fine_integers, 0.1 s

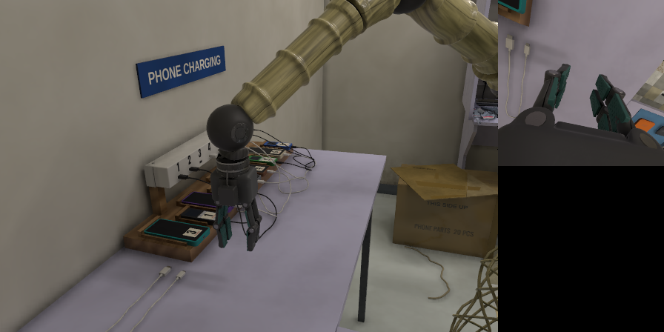R 886 94 929, -1 0 -100, -93 37 1, 48. Base. Camera 901 799 1356, -6 -93 -36, -100 8 -5
88556,9432,92940,17580,-25922,-13,4762,0,0,0

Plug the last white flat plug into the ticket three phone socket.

89518,11724,92785,17395,-26168,1,4764,8,0,-2
